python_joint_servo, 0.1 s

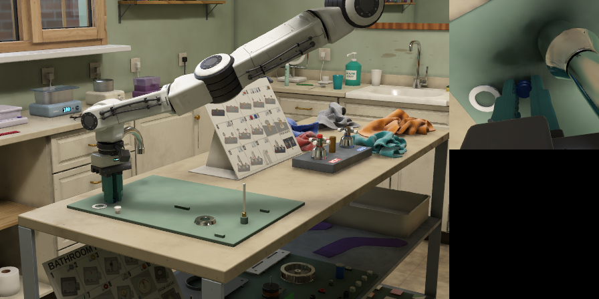R joints -35 61 78 37 -63 -74 28, 931 114 24, 0 0 -100, -50 -87 0, 17. Torso joints 585. Base. Camera 190 1589 529, 27 -94 -23, -96 -28 0
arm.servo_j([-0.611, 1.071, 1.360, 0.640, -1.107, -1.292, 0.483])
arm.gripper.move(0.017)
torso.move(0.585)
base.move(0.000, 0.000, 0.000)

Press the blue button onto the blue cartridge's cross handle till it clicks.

arm.servo_j([-0.640, 1.089, 1.382, 0.703, -1.120, -1.322, 0.455])
arm.gripper.move(0.009)
